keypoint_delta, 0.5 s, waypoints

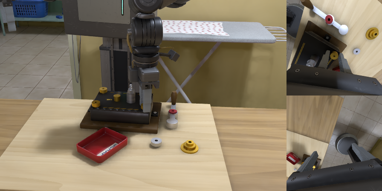R -417 253 1002, 0 100 -1, -48 1 88, 110. L 9 429 798, 0 100 0, 22 0 -97, 30. Base. Camera 1390, 0 45 89, 100 -1 0

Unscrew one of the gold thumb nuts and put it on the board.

R500500500 L499500500451500519552500483 B500500500
